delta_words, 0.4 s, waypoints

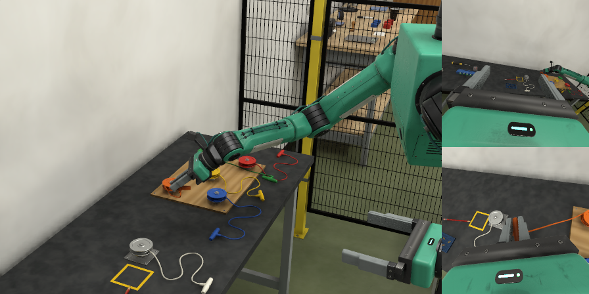R -129 832 1497, -77 63 -2, -3 0 100, 13. L 243 517 765, -84 7 54, 53 -7 84, 110. Base. Camera 1020, 1 42 91, 100 -2 0

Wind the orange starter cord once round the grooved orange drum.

R right 94 down 4 away 44 cw 3 tipright 2 close 13 L away 1 tipaway 0 B500500500
